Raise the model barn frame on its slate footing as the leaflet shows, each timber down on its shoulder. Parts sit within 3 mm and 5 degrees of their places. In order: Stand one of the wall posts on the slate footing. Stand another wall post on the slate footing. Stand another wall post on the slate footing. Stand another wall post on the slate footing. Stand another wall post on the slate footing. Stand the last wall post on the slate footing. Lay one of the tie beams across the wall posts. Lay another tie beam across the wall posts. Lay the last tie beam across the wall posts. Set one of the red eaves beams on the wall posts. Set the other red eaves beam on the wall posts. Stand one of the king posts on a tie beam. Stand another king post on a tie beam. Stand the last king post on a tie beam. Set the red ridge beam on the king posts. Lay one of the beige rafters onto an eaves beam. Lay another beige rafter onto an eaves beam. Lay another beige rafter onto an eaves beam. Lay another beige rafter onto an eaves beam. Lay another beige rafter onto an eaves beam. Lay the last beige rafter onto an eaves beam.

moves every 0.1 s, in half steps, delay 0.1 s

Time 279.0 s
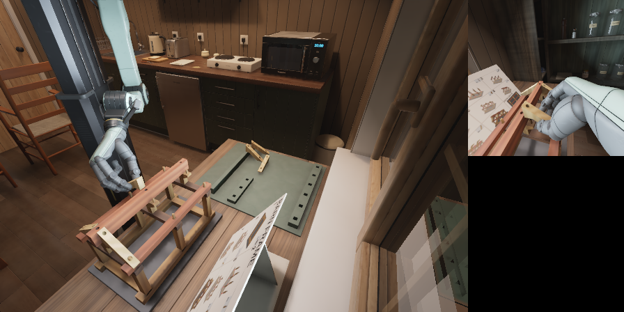C535 R425603367552576462448494415012t520539649i531570650m509570650r486545571e387585496

hold
R500502500
hold
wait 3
R500500497
R503502495
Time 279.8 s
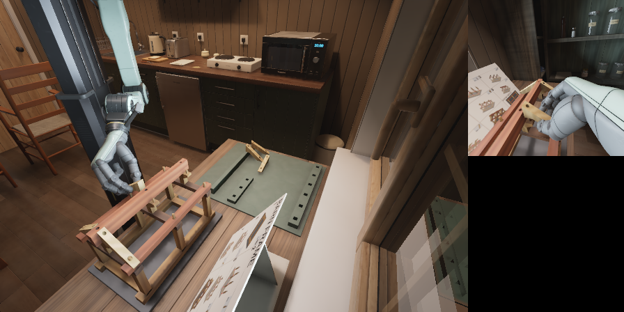C535 R425605367552576462447494415012t520539649i531570650m509570650r486545571e387585497

R505502496
R502504499
R500508500
R500510500
R500510500
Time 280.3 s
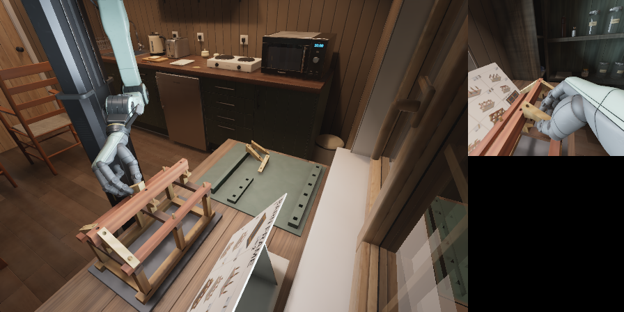C535 R426606366552576462447494415012t520539649i531570650m509570650r486545571e387585497

R500512500
R501512502
R501510502
R500510500
R500512500
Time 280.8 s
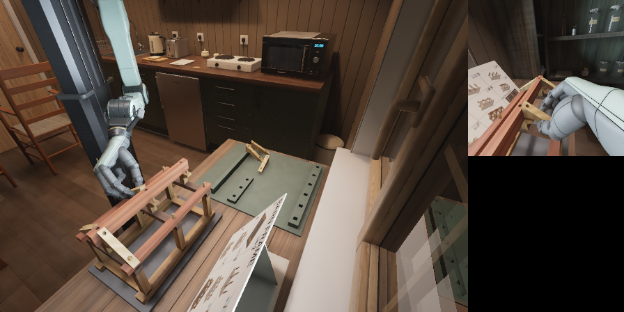C535 R426609366552576462447494415012t520539649i531570650m509570650r486545571e387585497

R500512500
R500512500
hold
R500500500
hold
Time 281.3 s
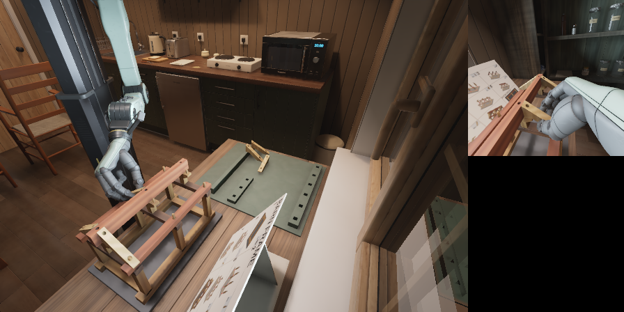C535 R426611366552576462447494415012t520539649i531570650m509570650r486545571e387585498

hold
hold
hold
hold
R500500500t501518494i498491497m499491496
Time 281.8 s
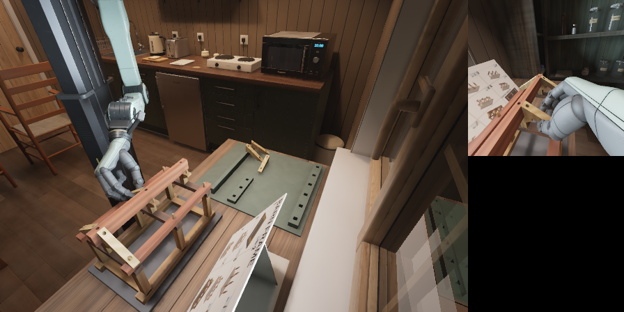C535 R426611366552576462447494415012t520539649i531570650m509570650r486545571e387585497

R500498500t500507498i499497499m500496499
Rt500499500i500501500m500501500
hold
Ri500501500
Rt500500499i500501500m500501500
Rt500498500i500503500m500503500
R500498500t500494500i500507500m500508500r500501502
